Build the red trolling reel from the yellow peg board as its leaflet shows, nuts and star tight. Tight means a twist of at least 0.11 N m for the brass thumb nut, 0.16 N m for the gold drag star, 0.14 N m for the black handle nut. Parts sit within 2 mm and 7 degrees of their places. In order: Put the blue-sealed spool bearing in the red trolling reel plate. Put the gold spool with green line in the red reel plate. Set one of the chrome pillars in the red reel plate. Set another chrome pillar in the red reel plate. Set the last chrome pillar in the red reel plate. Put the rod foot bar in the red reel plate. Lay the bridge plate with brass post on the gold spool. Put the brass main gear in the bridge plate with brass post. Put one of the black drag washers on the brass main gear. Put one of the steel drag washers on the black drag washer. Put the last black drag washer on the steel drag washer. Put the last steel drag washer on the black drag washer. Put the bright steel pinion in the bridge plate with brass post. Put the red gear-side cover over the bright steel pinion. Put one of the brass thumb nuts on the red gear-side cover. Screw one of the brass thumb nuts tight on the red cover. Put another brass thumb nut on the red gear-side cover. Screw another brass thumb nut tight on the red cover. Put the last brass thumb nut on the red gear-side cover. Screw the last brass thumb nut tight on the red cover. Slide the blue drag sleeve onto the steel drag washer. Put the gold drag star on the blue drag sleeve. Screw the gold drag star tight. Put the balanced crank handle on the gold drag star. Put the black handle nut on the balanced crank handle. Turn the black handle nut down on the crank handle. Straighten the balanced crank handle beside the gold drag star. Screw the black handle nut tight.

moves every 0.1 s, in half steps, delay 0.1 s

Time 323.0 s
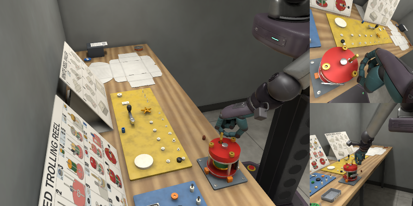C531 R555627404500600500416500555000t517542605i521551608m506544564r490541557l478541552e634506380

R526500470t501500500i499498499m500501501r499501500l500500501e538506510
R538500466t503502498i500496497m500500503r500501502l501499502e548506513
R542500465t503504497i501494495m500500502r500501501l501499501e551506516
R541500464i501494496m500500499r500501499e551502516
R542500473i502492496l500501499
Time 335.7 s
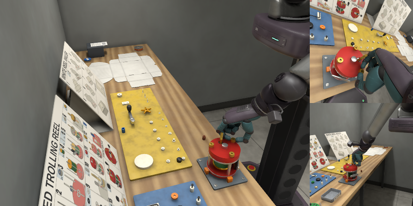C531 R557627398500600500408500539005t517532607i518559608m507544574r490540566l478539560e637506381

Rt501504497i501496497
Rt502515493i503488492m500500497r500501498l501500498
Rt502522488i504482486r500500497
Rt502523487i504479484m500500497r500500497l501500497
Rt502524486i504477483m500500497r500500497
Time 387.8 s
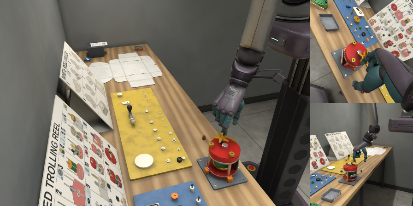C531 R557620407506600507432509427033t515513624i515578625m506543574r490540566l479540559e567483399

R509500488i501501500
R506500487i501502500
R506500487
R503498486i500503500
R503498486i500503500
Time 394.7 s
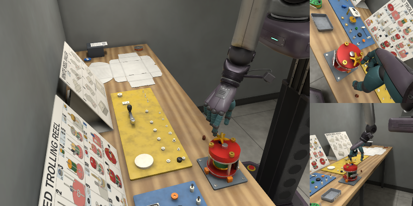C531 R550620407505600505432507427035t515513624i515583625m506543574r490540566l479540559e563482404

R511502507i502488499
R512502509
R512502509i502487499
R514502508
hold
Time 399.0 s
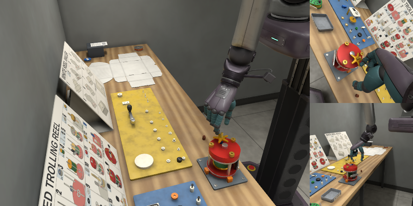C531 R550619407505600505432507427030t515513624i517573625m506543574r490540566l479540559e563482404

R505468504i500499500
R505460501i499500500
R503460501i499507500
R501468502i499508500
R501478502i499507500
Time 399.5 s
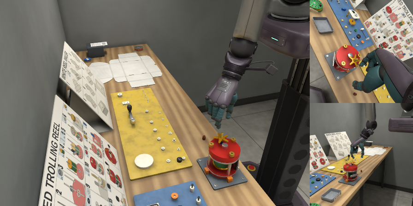C531 R550613407506600506432508427031t515513624i516575625m506543574r490540566l479540559e565475407

hold
hold
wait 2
Rt500499500i500502501m500500501
Rt500494501i502508502m500501512
Rt500485501i505515501m499515535
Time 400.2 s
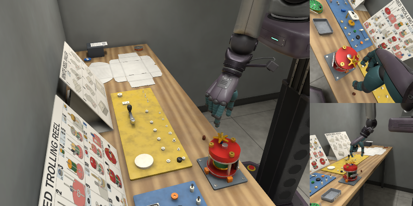C531 R550611407506600506432508427035t515513624i515582626m506543575r490540566l479540559e566472409

Rt500479499i506521499m499537546
Rt500481497i506515498m501557535
Rt500489498i504510498m501546516
Rm501528502
hold
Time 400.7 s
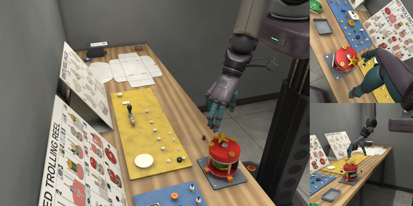C531 R550611407506600506432508427096t515488623i523605624m506600626r490540566l479540559e566472409

hold
R488490512498502501500t500511501i500488501m500489500
R471484522498506501500t500516501
R442490544498512504500t500514501i500487500m500488500e468498533
R417506559496518505500t500512500i501489500m500489500e447516536
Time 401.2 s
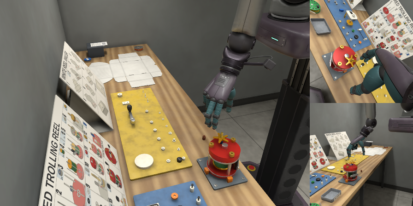C531 R548610409505600505431508428079t515501624i523594625m506595626r490540566l479540559e565471410

R399520572494522506500t500513500i501488500m500488500e430532542
R387526579494524506500t500513500i500488500m500488500e421538552
R384526583494524506500t500511500i500488500m500488500
R384526586495526508500t500509500i500490500m500488500
R384526586495526508500t501508499i499495500m500495499r500500499
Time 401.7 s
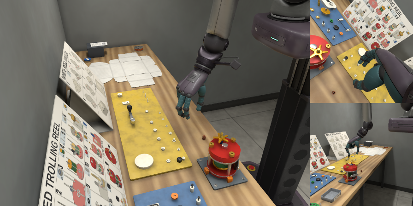C531 R526614424502600501420503440043t515518625i524576625m506577626r490540566l479540559e552476420

R383526584495526508500t500501500i500497500m500496500r500500501
R383528584495524508500t501508498i499494499m500494498r500500499
R383526584496524509500t501521494i499487497m500487496r500500497l500500498e451546555
R383526584496526509500t500505499i500497499m500498499r500500499l500499500
R384526583498526508500t499492502i501505501m500505502r500500501
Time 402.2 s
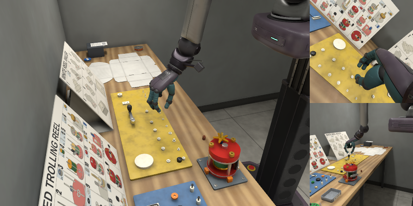C531 R501620441497600498411497455013t516535621i523563624m506564623r490540564l479540558e539485434

R384526583498526508500r500500502
R386530582498524508500l500500501
R397542573498522508500
R415554560497518507500
R446558539499512505500
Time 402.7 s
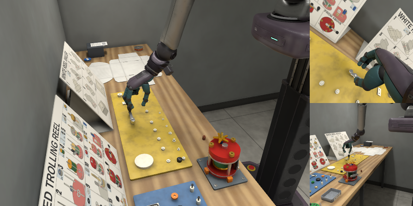C531 R477627457492600497405492471033t515523624i524570625m506571625r490540566l478539560e531495445

R473554521e484562505
R493536509
hold
hold
hold
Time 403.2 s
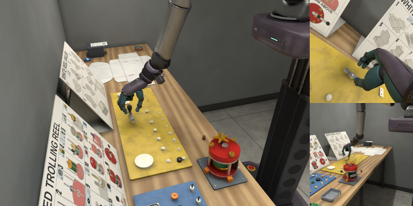C531 R472635460490599497404490475033t515523624i524571625m506571625r490540566l478539560e528506448

R500512500
R500524500
R500536500
R500540500
R500538500
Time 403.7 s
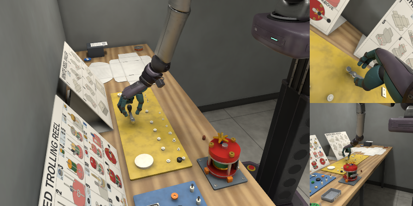C531 R472639460490599497404490474033t515523624i524571625m506571625r490540566l478539560e527509448

R503534501
R503524501
R503516501
R500508500
hold
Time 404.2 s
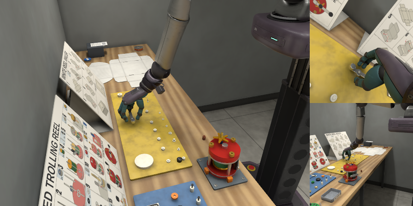C531 R472645460490599497404490474033t515523624i524571625m506571625r490540566l478539560e526516449

hold
hold
Rt500505500i500495500m500495500
hold
Rt500505500i500495500m500495500
Rt500504500i500495500m500495500
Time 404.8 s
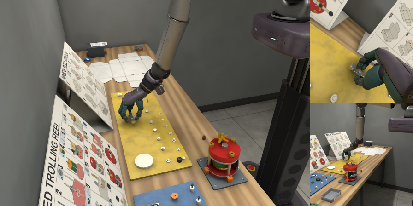C531 R472646460490599497404490474025t515527624i524566625m506567625r490540566l478539560e526516449

Rt500504500i500495500m500495500
Rt500504500i500495500m500495500
Rt500499500i500495500m500495500
Ri500495500m500495500
Ri500499500m500495500
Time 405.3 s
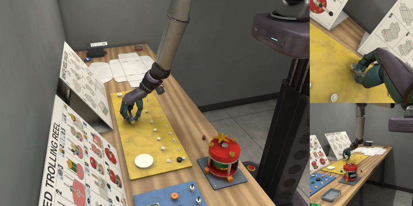C531 R472646460490599497404490474016t515529625i524559626m506560626r490540566l478539560e526516449

Rm500494500
Rt501513497i499495498m500496498r500500499l501500499
R504500502t502522493i498490496m500493495r500500497l501500497
Rt503527490i498488495m499490493
Rt502520493i498490496m499491495r500500497l501500497
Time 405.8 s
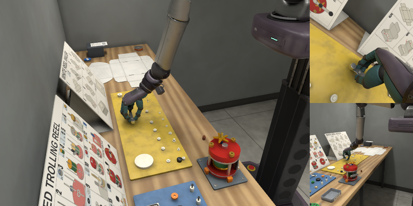C531 R472646460490599497404490474012t515531624i524558625m506557625r490540564l479539558e526516449

Rt502519494r500500497l501501497
hold
Rr500500497l500500498
Rl500500498
Rr500501497l500500498
R500492500
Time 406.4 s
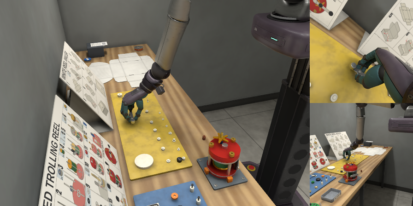C531 R472646460490599497404490475011t515531624i524558625m505557625r490540559l479539553e526516449

R500482500
R502468499t501519494m500492496r500501499l500501499
R506452499
R520438486
R540428469t502522493i497488496m500491496r499501499l500501499e520428463
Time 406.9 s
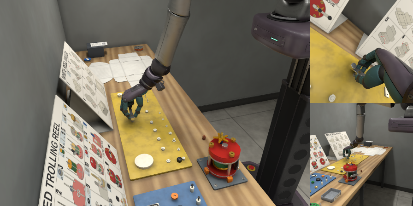C531 R472641460490599497404489475011t515531624i524557625m505557625r490541557l479540552e527512448

R564430448499498498500t503525491i497487495m500489495e527428444
R587442431499496498500t503527490i497486495m500488494r500501499
R599458420i497485494
R606466416497494499500
R607468415
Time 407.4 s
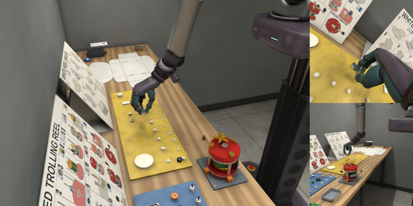C531 R486629448490599497404490473011t515531624i523558625m506557625r490542556l478541551e532498438

R607468415497494499500
R607468415
R606468416499494498500
R606468416e565468422
R606468416497494499500
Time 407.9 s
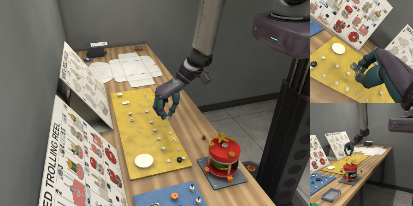C531 R508622430491599495405490470011t514531624i523558625m506556625r490542556l478541551e542490422

R606468416
R606468416497494499500
R607468415
R608468416497494499500
R605470418
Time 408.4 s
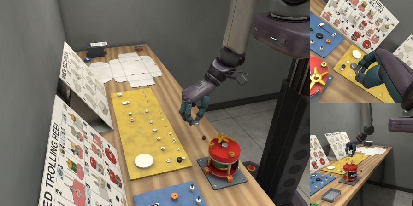C531 R530616411491599493406489467011t514531624i523558625m506556625r490542556l478541551e557484408

R596472424498494501500
R580484438
R557500459
R532512479
R515512491499500498500
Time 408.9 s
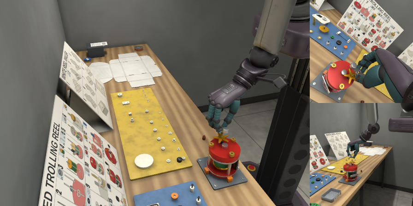C531 R547613398491599492407489464011t514531624i523558625m506556625r490542556l478541551e573479398

hold
hold
R501498502t504523491i498486494m500491496r499501500
Rt504519494i498488496m500494497l500501500
hold
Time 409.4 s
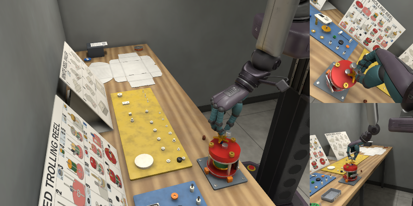C531 R548614397492599492407489464011t514531624i524558625m506556625r490543556l478541551e574480397

hold
R499498503t503518494i497487495
hold
hold
hold
R502498503504498502500e518500491
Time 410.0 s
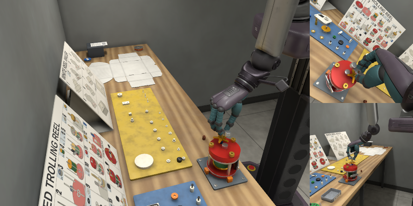C531 R547614397492599492407489464011t515531624i524558626m506556625r490543556l478542551e574480397

R502498503509496504500e528498485
R504498502513496506500
R503496501513496506500
R503498501511496507500
R503498501511498507500
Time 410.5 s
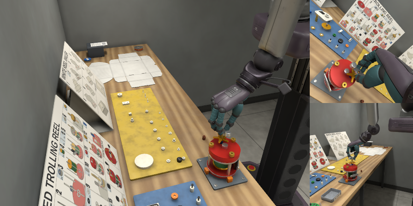C531 R548614397489599498408489461011t515531624i524558626m506556625r490543556l478542551e579480395

R504498502508498505500
hold
hold
hold
hold
R501502502
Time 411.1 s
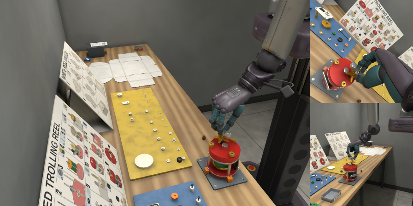C531 R548614397486599502409488460011t515531624i524558626m506556625r490543556l478542551e582480393

R500504500
R500506500498500501500
R501506502
R499504503
R500504504
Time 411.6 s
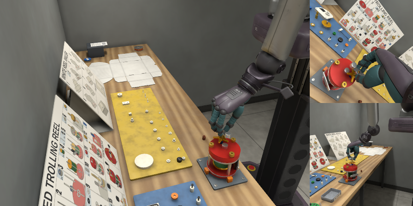C531 R547615397486599502409488460011t515531624i524558626m506556625r490543556l478542551e582481392

R501504502
hold
R501502502
hold
hold
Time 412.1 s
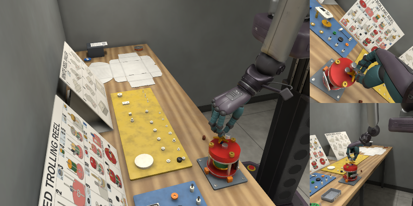C531 R547616397486599501409488460011t515531624i524558626m506556625r489543556l478542551e581482392

R501506502
R502512503
R502516503
R502512503
R501508502i498486494m500494498
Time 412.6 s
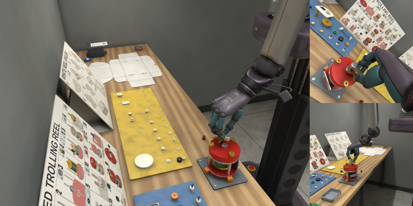C531 R547618397486599501409488460011t515531624i524558626m506556625r490543556l478542551e581484391

hold
Rt503520493i497486494m500494497
Rt504522492i496485494m499491496
R501500502t505525491i496484493m499490495
Rt505526490
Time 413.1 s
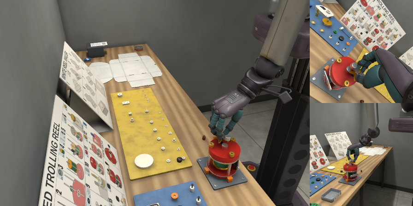C531 R548618397486599501409488460011t514531624i525557625m506556625r490543556l478542551e581485391

Ri496483492
hold
Rt503514496i497492497m500495498
Rt500501500i499501500m500499500
Rt500498500i499503500m500502500
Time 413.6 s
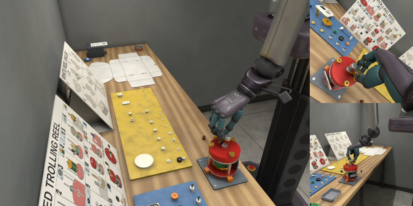C531 R547618397486599501409488460011t514531624i526557625m505557626r489543556l478542551e581485391

Rt500496500i500504500m500504500
Rt500491500i501510500m500511499r500499502l500499501
Rt501491500i499509500m500511499r500498505l501498505
Rt501491500i498506500m501507500r500499504l500499503
Rt501493500r501497504l501498505
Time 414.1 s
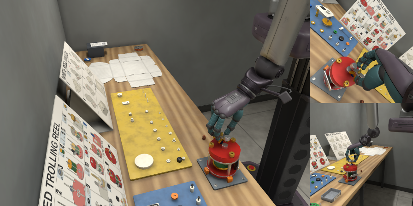C531 R547618397486599501409488460028t515525624i525568625m505568625r490542559l478541554e581485391

Ri499500500r501498504l500500503
Rt500502501m500499500
Rt500505501r500500502l500500502
Rr499501503l501499502
Rt500504500l501499502
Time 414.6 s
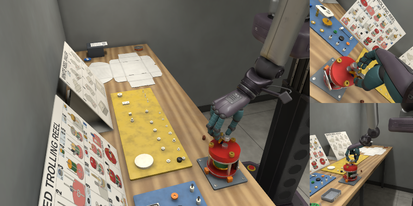C531 R548618397486599501409488460031t515522625i524568625m506568625r490540564l478540558e581485391

R501500502t500504499
hold
hold
R501488502
R499478503t500504500
R499470503
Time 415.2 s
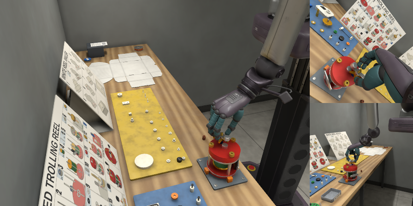C531 R548618397486599501409488460028t515525624i524568625m506568625r490540566l479539560e581485391

R502472503t499500500
R502480503t500498500
hold
hold
hold
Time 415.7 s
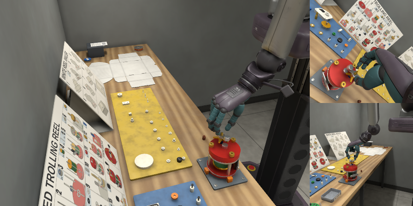C531 R547613397486599501409488460028t515525624i524568625m506568625r490540566l479539560e582480393

hold
Rt500496501i499505502m500497498
Rt499485502i497518502m499484486
Rt500472501i495528500m499475467
Rt501469498i494529497m500482462
Rt501477496i494519496m501493467
Rm501498484
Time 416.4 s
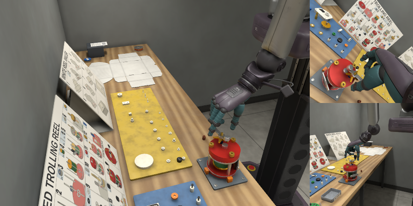C531 R547613397486599501409488460056t515499626i519597626m505544593r490540566l479539560e582480393

Rm500499493
Rm500500496
hold
hold
hold
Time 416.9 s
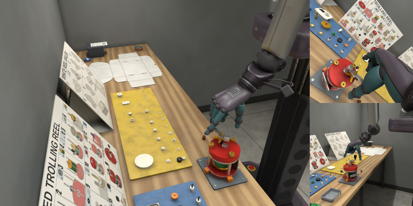C531 R547613397486599501409488460070t515488623i515601625m506543574r490540566l479539560e582480393

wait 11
R501480502t500506502i500498501
R498460501500502500500t500517500i500489500
R488432503500512500500t500517498
R476422507501526497500t500512495i500491495
R458444509500542496500t500510489i500489485
R446484511498556492500t501510485i501489483
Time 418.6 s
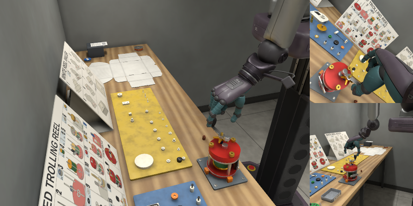C531 R545605398486599502407488465046t516506621i515589624m506543574r490540566l479539560e586470398

R436526510498566492500t501512488i501490488
R432552511495570491500t501512493i501490495
R433564512496570493500t500510498i501491499
R431568513494570494500t500507498i500497498m500500499r500500499l500500499
R431570513492570495500t500499500i500497500m500501500r501500500l500499500
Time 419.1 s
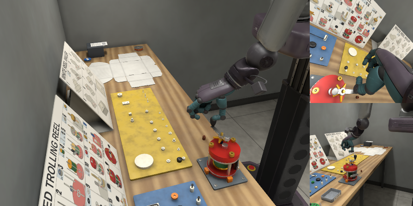C531 R533608400494600505401493509019t517523607i517571608m506543574r490540566l479539560e588474395

R433574512492570495500t500498500m500500501l501500500
R439580515492564495500t500500501i500498501m500500501l500500501
R448588515494558494500t500508498i501492497m500500499r499500498l500500499
R463590513495544496500t500502500i500499500m501500500r499500500l500500501e420584511
R476588507496528498500i500502500m500500501l501500500
